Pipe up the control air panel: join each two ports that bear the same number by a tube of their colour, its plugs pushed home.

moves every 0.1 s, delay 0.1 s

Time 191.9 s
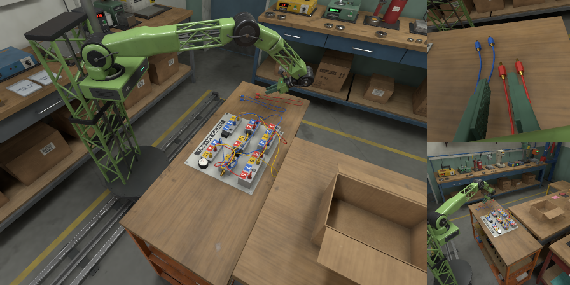C546 R577705558420556521526500597026e533600533

R500505502
hold
hold
hold
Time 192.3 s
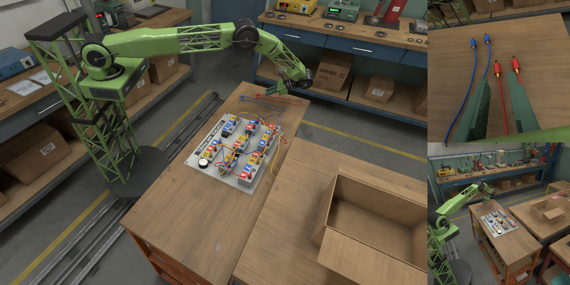C546 R577708559419555522526499597026e534607534

R491501502
R481503504499500500500
R476505506
R478509506500501499500
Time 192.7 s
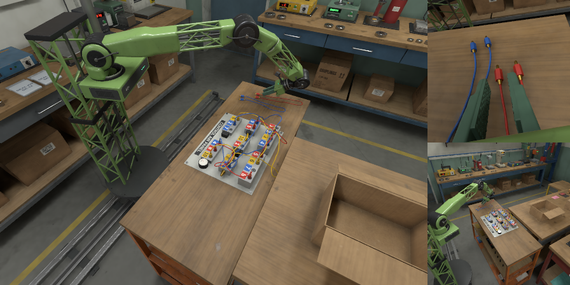C546 R571709560419555521526500597026e533603535

R483513504500501499500
R489514502
R494514502
R497512501
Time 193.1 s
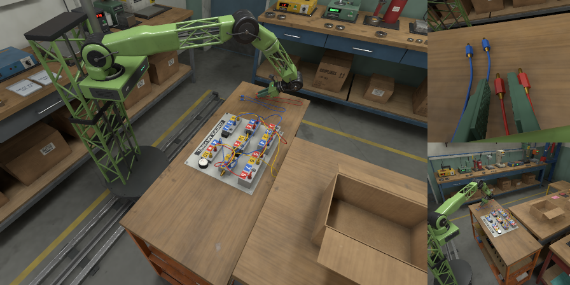C546 R565714562420555522526500596026e533598537

R499507500
hold
hold
R500500500500500500474
hold
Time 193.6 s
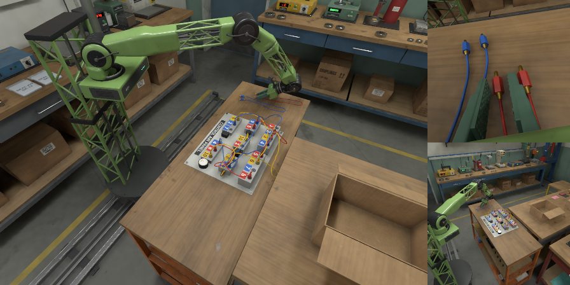C546 R564717562420556522526500596026e533601537

hold
hold
hold
hold
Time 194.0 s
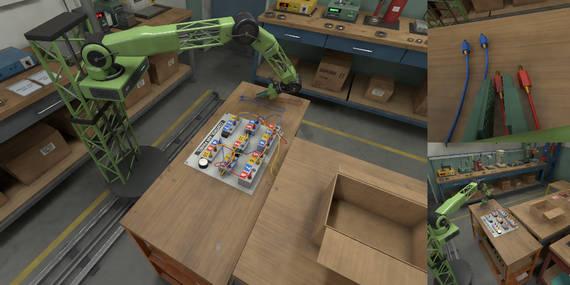C546 R564717562420556522526500596013e533601537

hold
hold
R500484499500500499500
R501469498500500497500
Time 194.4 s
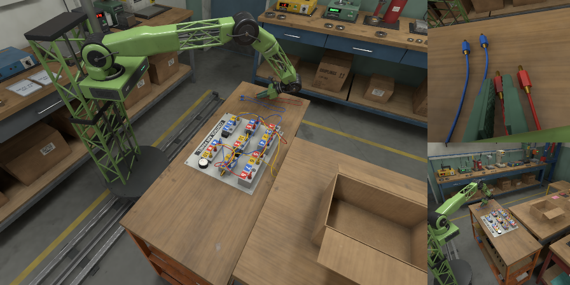C546 R564717562420556522526500596013e533601537

R502462496499501491500
R503466494499501485500
R505466492499501482500
R506465489498502480500
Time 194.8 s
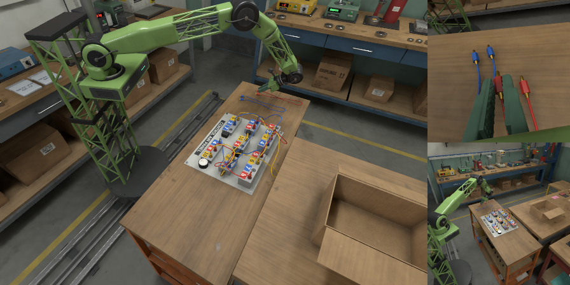C546 R565703560428565523527497596013e530580536

R507467484498502479500
R507471472497503477500
R509477460496504476500
R510484451496504477500
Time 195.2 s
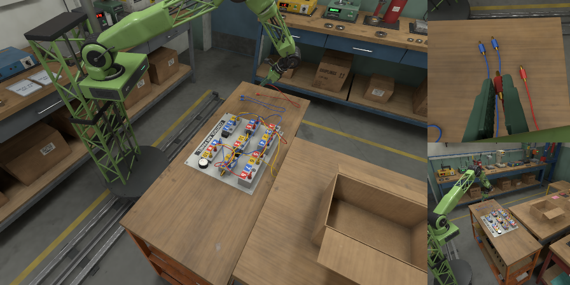C546 R568689553452585523528490595013e520550530

R510489448495504477500
R510494446493504477500
R510495444492503477500
R510498442491503477500
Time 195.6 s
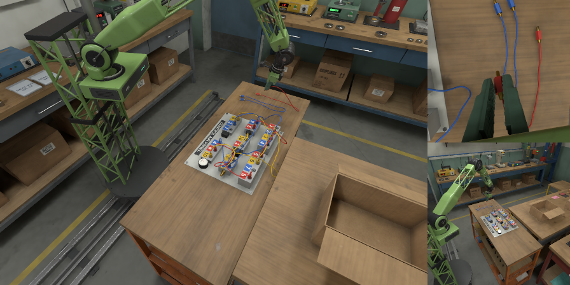C546 R572684531486597519530486594013e511530517

R510500440490503477500
R510501440489502478500
R510504441488502479500
R510508442488502479500
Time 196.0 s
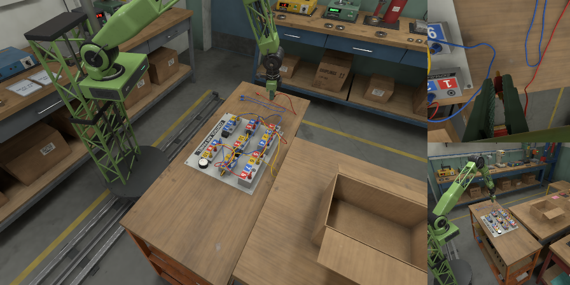C546 R577683505520598506529489595013e506522505

R508512444487501481500
R506520450488501483500
R505528458490501487500
R504531475494500492500
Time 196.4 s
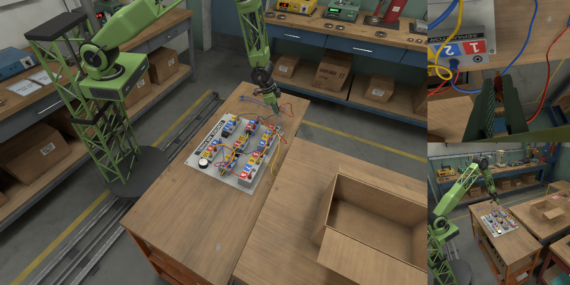C546 R581688481546588489529497596013e507526495

R502528488
R500517496
hold
R500500501
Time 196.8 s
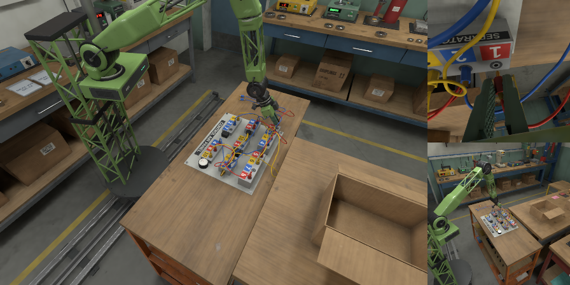C546 R582699474552584484529500596013e513536490

hold
hold
hold
R500503500
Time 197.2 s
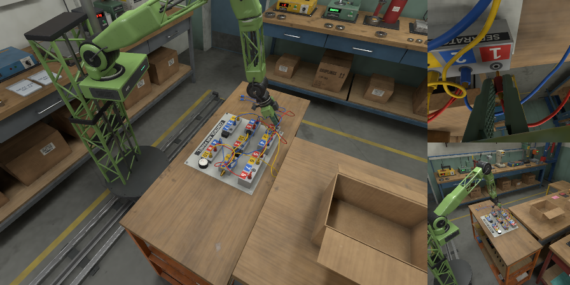C546 R582699474552584484529500596013e513536490

R500507499499500500500
R500509499
R500509500
R500510500
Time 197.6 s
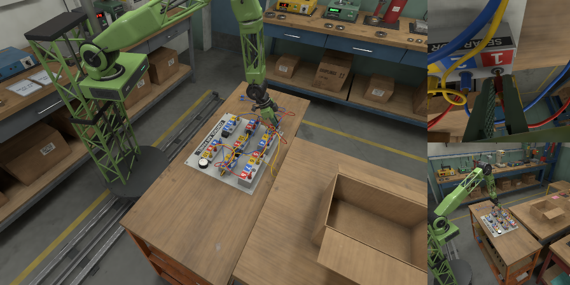C546 R582702474552584484529500596013e514538490

R500513500
R500515500
R500516500
R500514500
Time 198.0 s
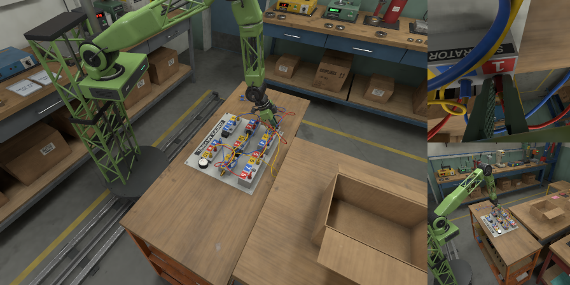C546 R582704474554583483529500596013e515541490

R500511500501500503500
R500505500
R500499500
R500498500
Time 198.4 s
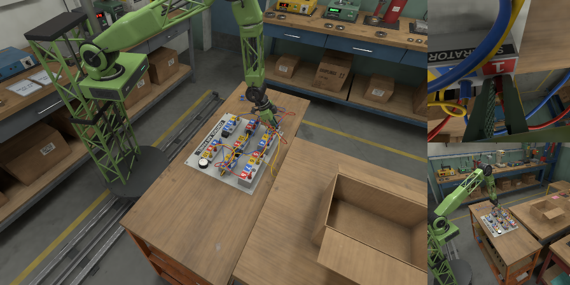C546 R582704474553583484529500596013e515541490

hold
hold
R501498500500500500513
hold
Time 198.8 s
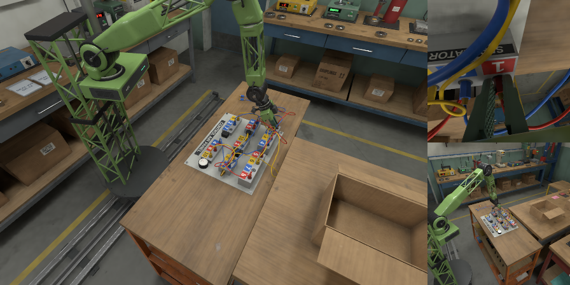C546 R582704474552584484529500596013e515541490

hold
hold
R496494502
R490483505
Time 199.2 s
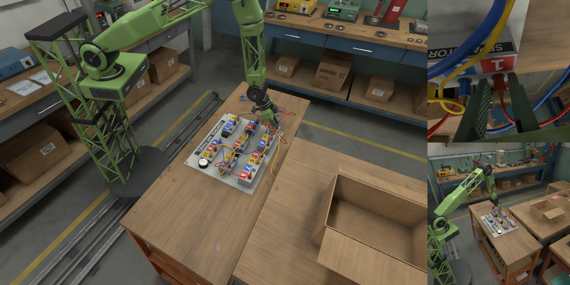C546 R582704474552584484529500596026e515540490

R486471510503501504500
R484463516508503510500
R489460526511503515500
R496463538513502517500
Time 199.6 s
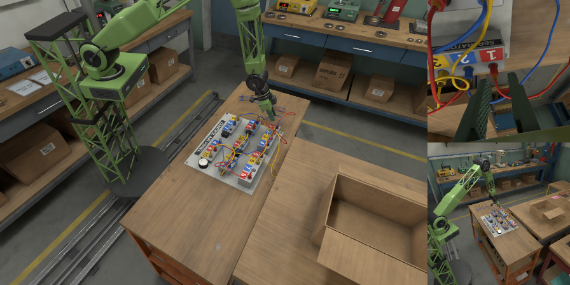C546 R576690479543589489532496595026e508528492

R502472548513501518500
R505481555513500519500
R506489560512499521500
R506495562512498522500
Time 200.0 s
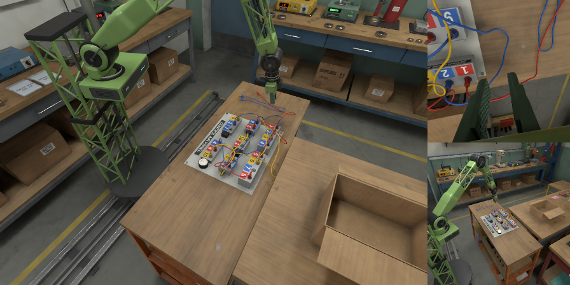C546 R577679501518598506535488593026e503519501

R505498561511498522500
R505499560510497522500
R504503559509497523500
R504508557508496523500
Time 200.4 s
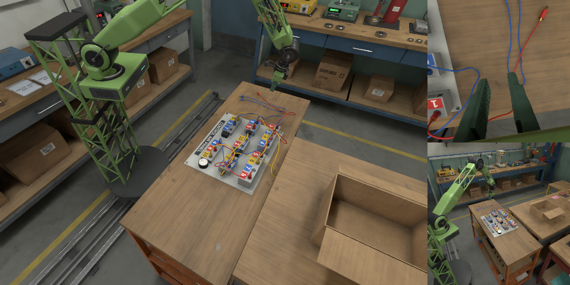C546 R578678527485597519535487593026e510528513

R504513553507496523500
R503518549506496523500
R502523543505496522500
R501527536504496521500
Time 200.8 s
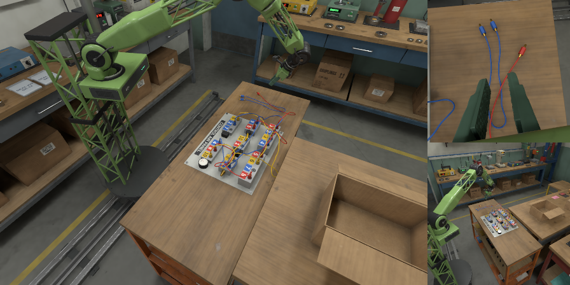C546 R579684549453585525534491594026e521550525

R501528530503496520500
R501529525503496518500
R500530520502497517500
R499530516502497515500
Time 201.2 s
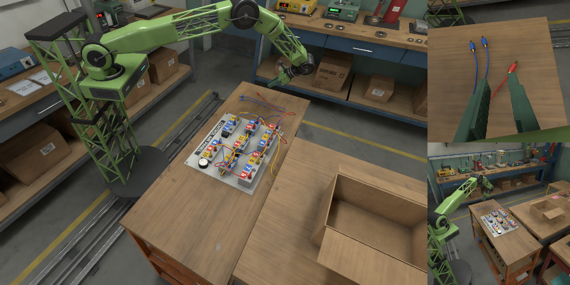C546 R579695561430567524530497595026e530581534

R500532514502497511500
R500529512501498507500
R500518507500499504500
R500507502
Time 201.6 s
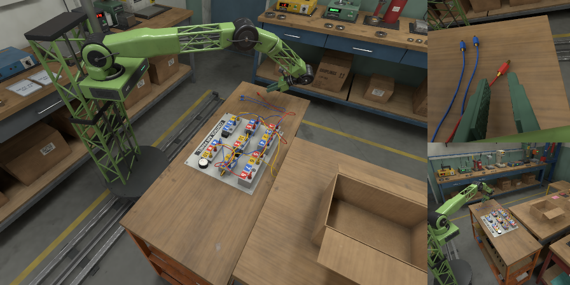C546 R579707566420556522526500596026e533608539

hold
hold
hold
hold
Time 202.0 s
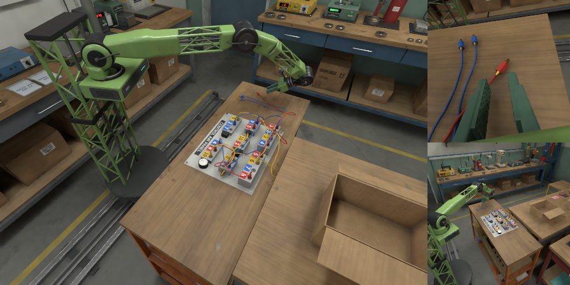C546 R579708566420556522526500597026e534611539

R496500503502508500500
R491500506504515499500
R489499505503517499500
R491500507502518499500
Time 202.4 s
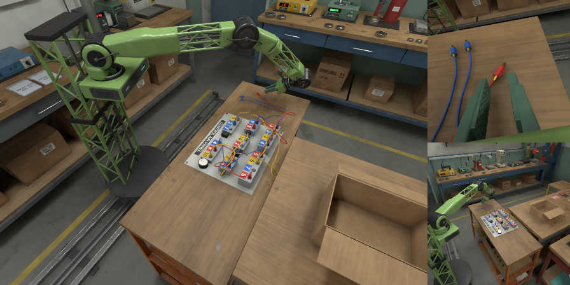C546 R577708568424555534539497592026e534605536

R492502507502518500500
R492502505501518500500
R493503504500518500500
R493504504500518501500
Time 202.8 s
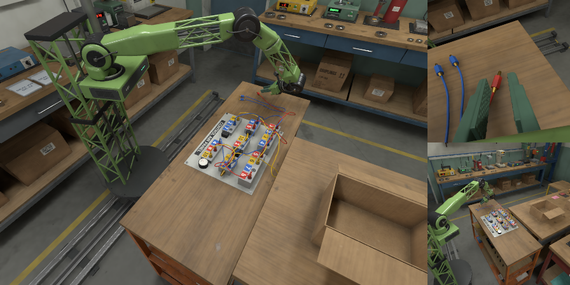C546 R573709571436554554562495578026e533593530

R494505504499518501500
R495507504498517501500
R496507503497517501500
R497509502497516501500
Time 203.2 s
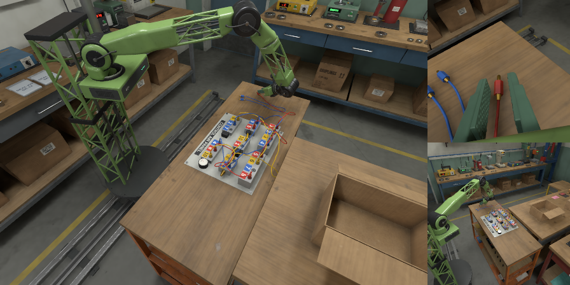C546 R570712572451555568581498559026e532585525

R497512502498510501500
R498513502
R499509501
hold
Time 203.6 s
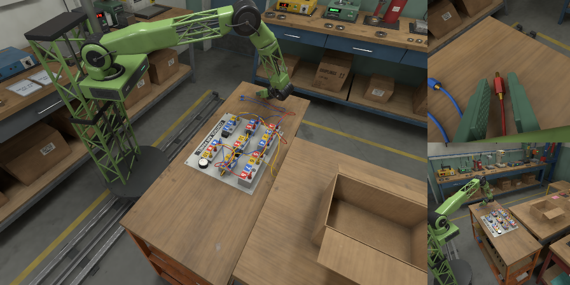C546 R569716573459556572587500549026e532584524

hold
R500500500500500500474
hold
hold
hold
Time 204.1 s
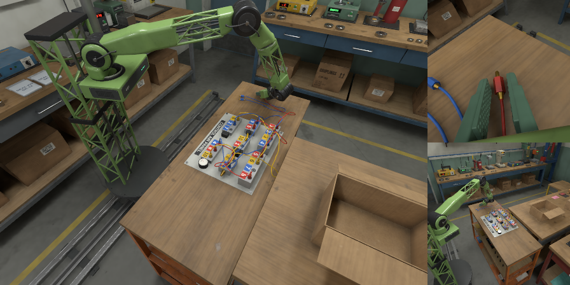C546 R569717573460556572587500549019e532584524

hold
hold
hold
hold
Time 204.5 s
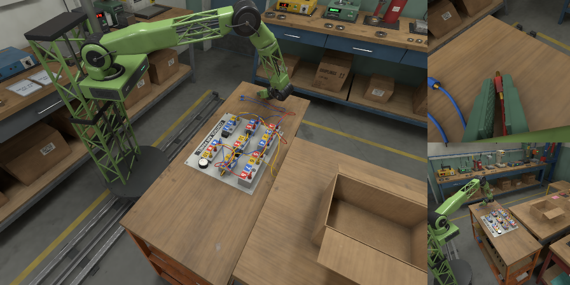C546 R569717573460556572587500549013e532584524

R499485498
R499469496499500498500
R499460492494499493500
R499460489490499488500
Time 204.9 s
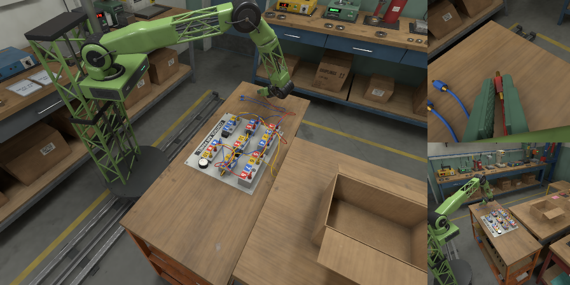C546 R569710572460557572587499549013e530578523

R497459483487499485500
R495459475486499484500
R492466465485499485500
R488476455485500486500
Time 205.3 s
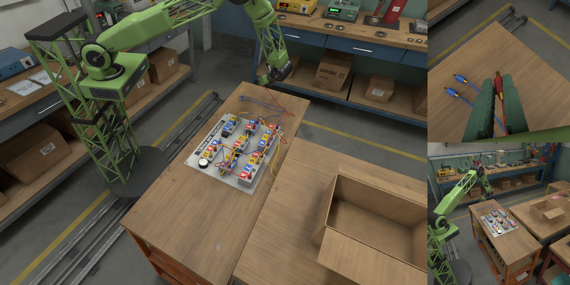C546 R568693565474575561586489550013e521549523

R485485448485500487500
R484490444485500488500
R484494444484500489500
R483496443484500489500
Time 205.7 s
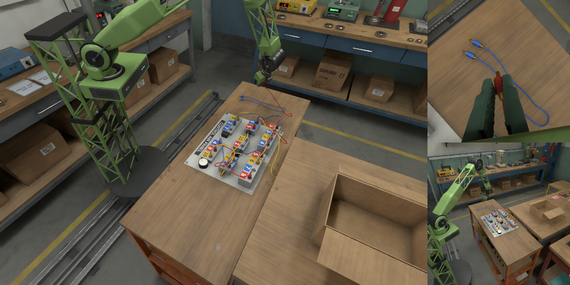C546 R563685543491590543583483553013e510528516

R483497443484499489500
R483499443484498490500
R483500443484498491500
R483500443484498491500
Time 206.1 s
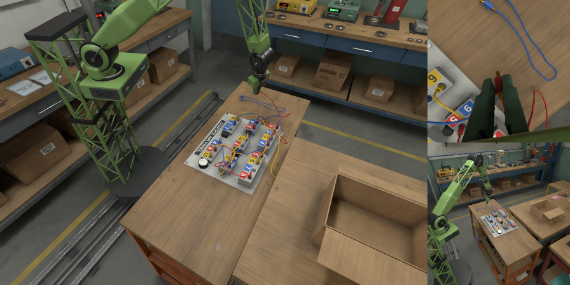C546 R556683519507597522579481559013e502517507

R483501443485498491500
R483502443485498491500
R482504443485498492500
R481505443485497492500
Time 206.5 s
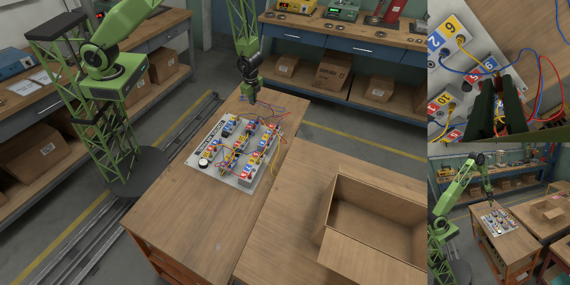C546 R549683494520598501575484565013e498512498

R481508443485497493500
R481510443485498494500
R481513445485498494500
R483517446485497494500
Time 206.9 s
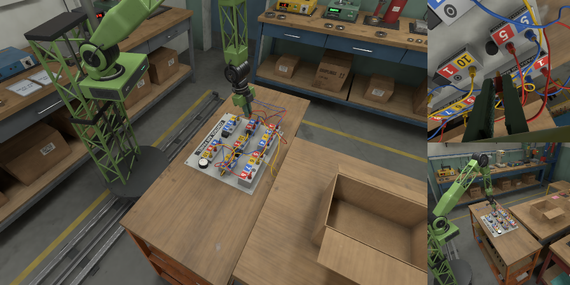C546 R542685469531593481570491571013e497513486

R485523452487497496500
R487529460489497497500
R491531472493498498500
R495530485497499499500
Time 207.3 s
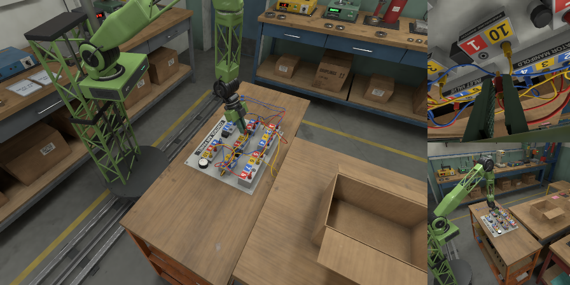C546 R536694449539585466566499575013e502524473

R497521494
R499510499
hold
hold
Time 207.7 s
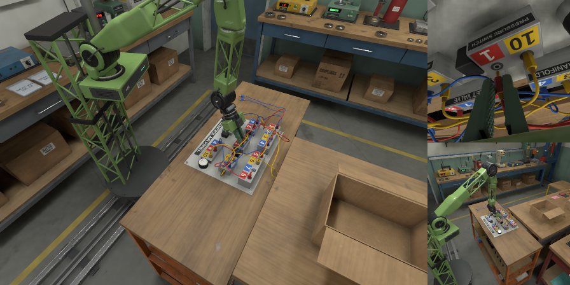C546 R534703444540584464565501576013e506534468

hold
R500503500
R500506500
R500508499
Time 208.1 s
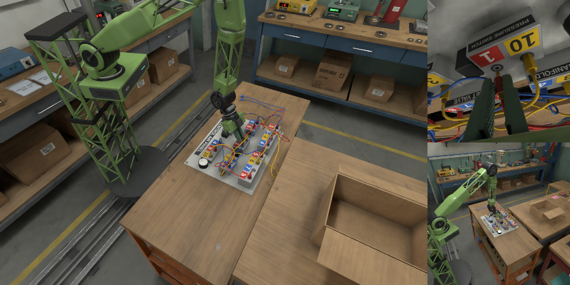C546 R534704445540584464565501576013e506534468

R500508499
R501510500
R500513500
R500515500
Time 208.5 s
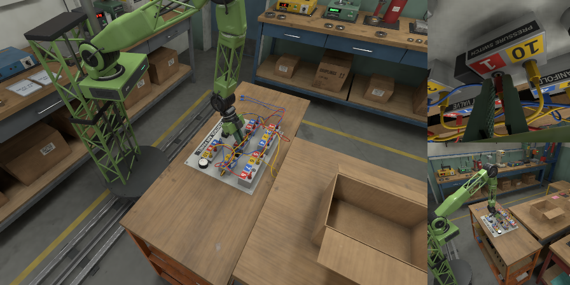C546 R534706445541584464565501576013e508538468

R500517500
R500517500
R500512499
R500506499
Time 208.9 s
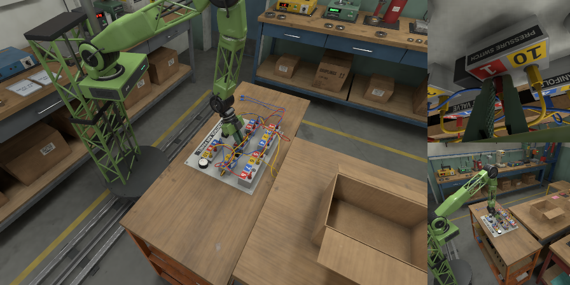C546 R534708445542582463566501576013e510540468

R500500499
R500498500
hold
hold
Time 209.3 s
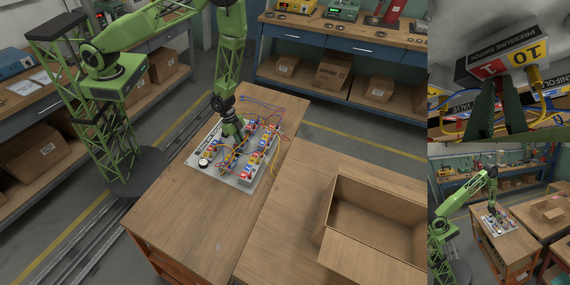C546 R534708445540584464565501576013e509539467

R500500500
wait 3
R500500500500500500513
hold
hold
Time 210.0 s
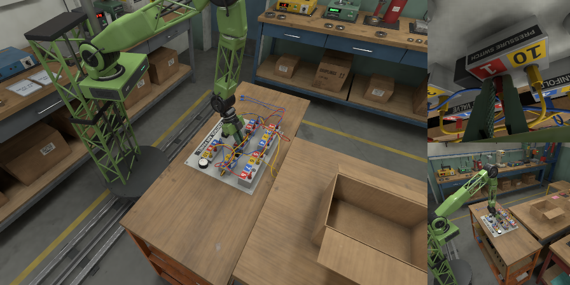C546 R534708445540584464565501576014e509539467

hold
R498496502
R495484507
R492471513503500502500
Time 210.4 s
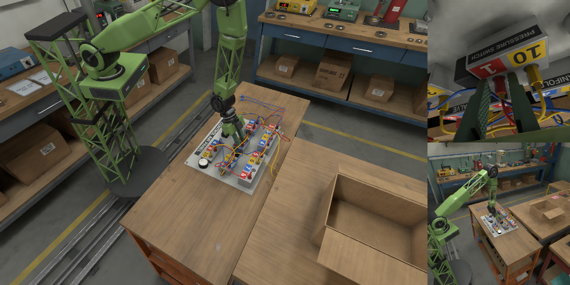C546 R534707445540584464565501576026e508538468

R491462521508500505500
R494459528512499508500
R502458536514497510500
R509463541514495511500
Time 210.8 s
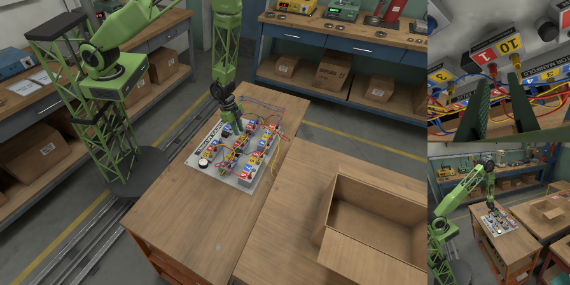C546 R531692453535590473565498576026e499520473

R512476542512494510500
R512487541511494510500
R513491544511494511500
R515492551512492513500
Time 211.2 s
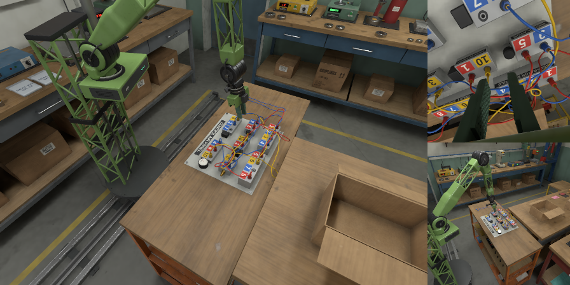C546 R534681471522597492560493580026e492508483

R517494559512491516500
R517497561512490517500
R516498561512489518500
R516500560511489519500
